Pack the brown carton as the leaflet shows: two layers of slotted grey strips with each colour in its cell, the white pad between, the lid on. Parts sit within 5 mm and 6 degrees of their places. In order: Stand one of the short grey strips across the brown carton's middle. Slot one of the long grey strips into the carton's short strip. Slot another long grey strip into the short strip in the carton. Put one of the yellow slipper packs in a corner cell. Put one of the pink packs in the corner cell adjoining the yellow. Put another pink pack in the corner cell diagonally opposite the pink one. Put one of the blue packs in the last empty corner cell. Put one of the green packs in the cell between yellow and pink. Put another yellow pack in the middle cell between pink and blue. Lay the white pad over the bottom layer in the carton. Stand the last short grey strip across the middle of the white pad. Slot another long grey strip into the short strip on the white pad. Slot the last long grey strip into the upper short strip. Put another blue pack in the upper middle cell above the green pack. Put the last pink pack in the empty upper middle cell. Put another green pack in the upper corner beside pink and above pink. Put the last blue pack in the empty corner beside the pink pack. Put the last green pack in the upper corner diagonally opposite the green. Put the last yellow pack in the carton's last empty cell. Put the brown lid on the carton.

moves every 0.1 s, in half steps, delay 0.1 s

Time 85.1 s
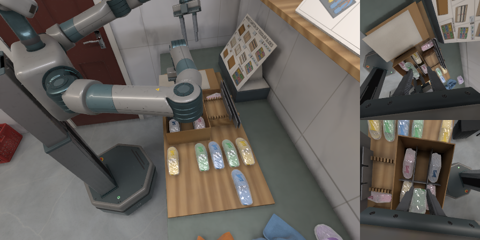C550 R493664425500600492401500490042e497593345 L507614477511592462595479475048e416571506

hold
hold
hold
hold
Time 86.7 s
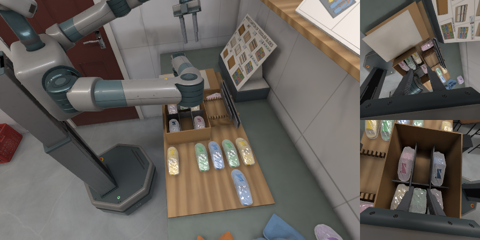C550 R492686428504594465401500489042e500602370 L507614477511592462594479475048e416571507

R498498499500500500510
R498498501500500500507
hold
hold
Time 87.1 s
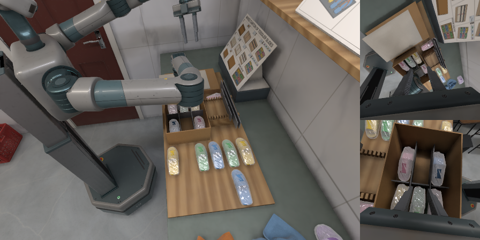C550 R492686428504594465401500489049e500602370 L507614477511592462594479475048e416571507

R498494499
R498482501504500499500
R497464503510500501500
R497436505518500501500
R496410507524500502500
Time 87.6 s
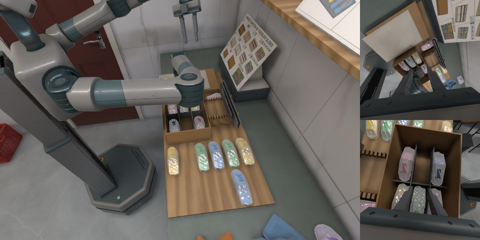C550 R492682428504595468401501489049e500600366 L507614477511592462594479475048e416571507

R496390501524500502500e495446443
R493388486520500503500
R488418443514500504500
R483458400510500503500
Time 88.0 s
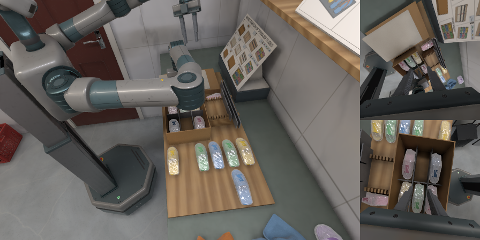C550 R492664427503598482401501489049e499591353 L507614477511592462594479475048e416571507

R480486366508500502500
R479496356508500502500
R477498353506500502500
R477500355506500502500
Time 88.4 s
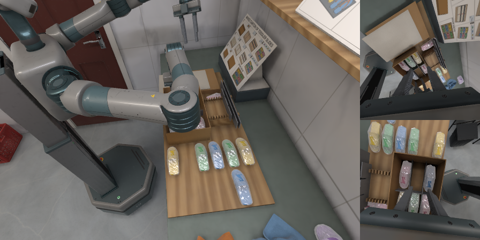C550 R489661405502599488401501489049e490593325 L507614476511592462594479475048e416571506

R476500357506500502500
R476498357506500502500
R477498355506500502500
R477500355506502502500
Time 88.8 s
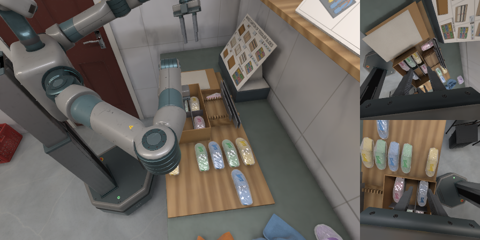C550 R485661379502600492401501489049e472597297 L507614477511592462594479475048e416571507

R477502355506502502500
R478506357506500502500e348532387
R480520366506500502500
R482540383506500502500
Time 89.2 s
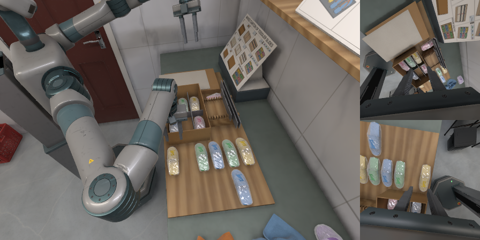C550 R482662354501600497401500489049e445602276 L507614477511592462594479475048e416571506

R485564409504500501500
R489578433e426514468
R492584459
R496582478501500498500
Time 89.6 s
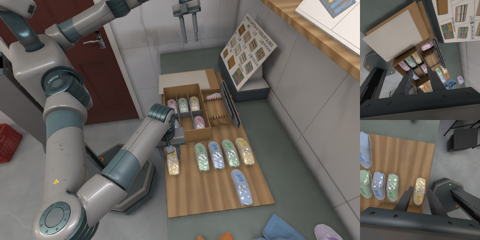C550 R479674338500600500401500489049e430605269 L506614477511592462594479475048e416571506

R496564491
R495544497
R496520499
hold
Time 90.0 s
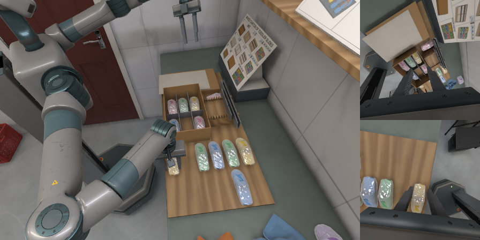C550 R479684336500600500401500489049e429604268 L507614477511592462594479475048e416571507

R498500501
hold
hold
R498508501500500500504
R498518501
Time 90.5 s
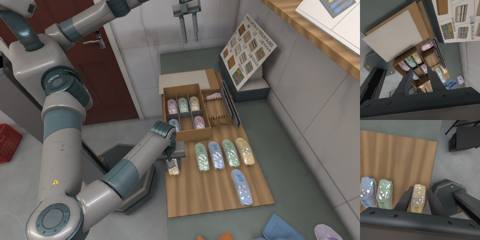C550 R479686336500600500401500489051e429604268 L507614477511592462594479475048e416571507

R498532501
R500540500500498500500e515504506
R498546499e515504506
R498546499e517502507
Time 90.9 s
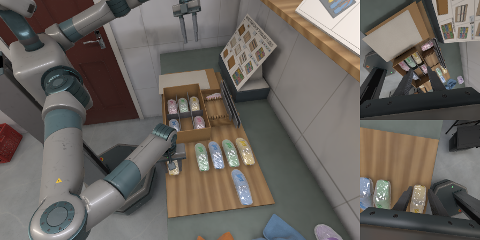C550 R479692336500600500401500489053e431605269 L507614477511592462594479475048e416571506

R498536501e518502509
R498526501
hold
hold
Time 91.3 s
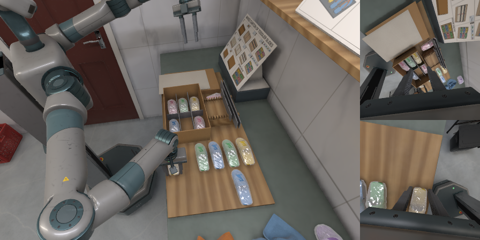C550 R479699337500600500401500488053e433605270 L507614477511592462594479475048e416571506

hold
hold
R498498499500500500495
hold
